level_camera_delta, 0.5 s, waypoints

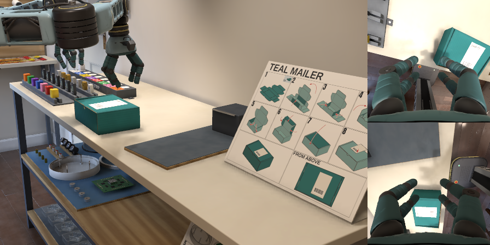R -177 259 1349, 7 100 5, -85 9 -51, 42, tips 19 -29 131, 19 29 131, -19 29 131, -19 -28 131. L -412 260 1691, 20 98 1, 76 -14 -63, 40, tips 18 28 131, 19 -28 131, -19 -28 131, -19 28 131. Base. Camera 1275, 0 28 96, 100 1 0

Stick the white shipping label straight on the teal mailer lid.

done
